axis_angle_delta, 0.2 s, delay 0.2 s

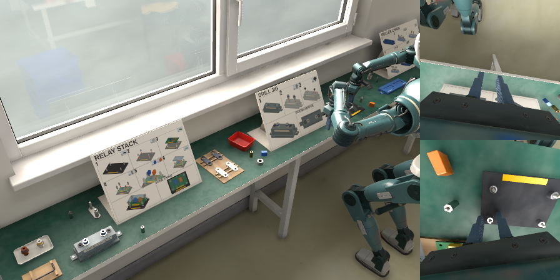R 473 -105 21, 1 1 -100, -34 94 0, 28. L 301 320 131, -1 0 -100, 6 100 0, 28. Base. Camera -556 1715 1229, 63 -48 -61, -61 -79 0

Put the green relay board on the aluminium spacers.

right position: 0.0 0.0 1.5; rotation: 0.78 0.48 0.39 0.1
left position: 0.0 0.0 0.0
base: 0.0 0.0 0.0
